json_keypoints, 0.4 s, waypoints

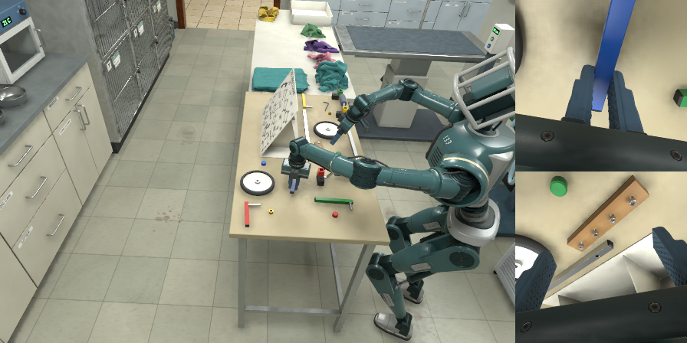R 535 -14 953, 35 0 -94, 2 100 1, 95. L 587 298 861, 0 0 -100, -96 -29 0, 15. Base. Camera 171 1317 1882, 38 -65 -66, -85 -53 4
{"right": {"points": [492.7, -13.5, 1065.6, 533.4, -71.4, 952.9, 535.7, 44.0, 953.4]}, "left": {"points": [586.3, 297.6, 981.0, 569.8, 292.8, 861.0, 603.3, 303.0, 861.1]}, "base": [0.0, 0.0, 0.000]}

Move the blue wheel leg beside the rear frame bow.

{"right": {"points": [492.8, -13.3, 1065.5, 533.5, -71.3, 952.8, 535.7, 44.1, 953.3]}, "left": {"points": [597.4, 231.0, 1003.2, 587.7, 232.9, 883.2, 607.5, 229.6, 883.2]}, "base": [-0.1, 0.1, 0.000]}
